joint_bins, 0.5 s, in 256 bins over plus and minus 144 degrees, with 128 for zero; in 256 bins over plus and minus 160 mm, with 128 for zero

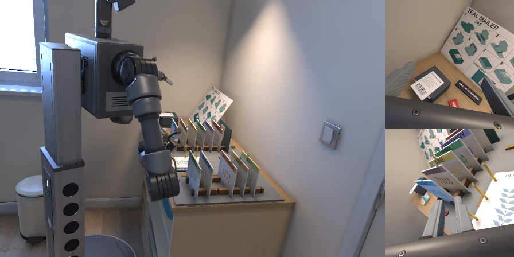R joints -4 37 -66 134 39 -28 -146, 372 -99 135, 82 50 -26, 33 -80 -50, 18. L joints 26 -3 19 131 -31 -95 21, 584 342 321, 85 20 -49, 24 -97 2, 110. Torso joints 803. Base. Camera -417 -1123 652, 62 71 -33, 77 -62 12

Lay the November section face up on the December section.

155 137 123 123 98 128 143 41 128 128 128 128 128 128 128 255 128 128 128 128
